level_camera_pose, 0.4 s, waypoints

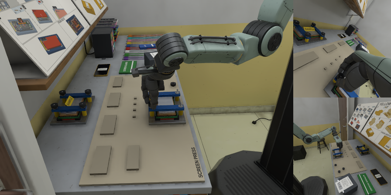R 3 425 703, -2 100 1, -26 -2 97, 16, tips 19 38 149, 31 74 149, 8 72 150, -14 52 67. Base. Camera 504, -2 50 87, 100 3 0
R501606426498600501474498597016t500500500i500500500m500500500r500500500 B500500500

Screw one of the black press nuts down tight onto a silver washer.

R501606426499600502481498598002t502515496i499494499m500493497r500499500
